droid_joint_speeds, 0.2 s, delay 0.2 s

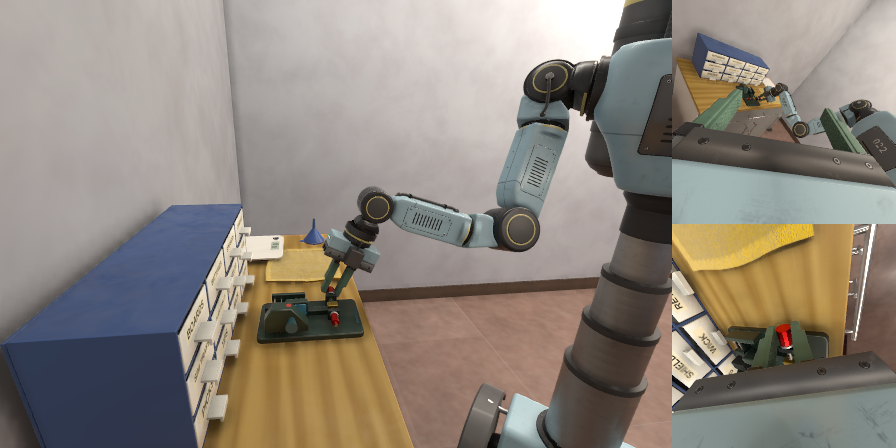R joints 24 -2 48 92 -15 -81 84, 433 -525 852, 34 -28 -90, -64 64 -44, 20. L joints 54 36 -30 87 -51 72 -34, 494 112 1247, -5 -100 -7, -92 2 39, 110. Torso joints 370. Camera 929 -132 1226, -75 -58 -33, -61 79 1

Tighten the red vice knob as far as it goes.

[-0.56, -0.26, -0.15, -0.01, 0.17, 1.78, 0.15, 0.85, 0.00, 0.01, 0.00, 0.01, 0.00, 0.00, 0.01, 0.00, -0.001]
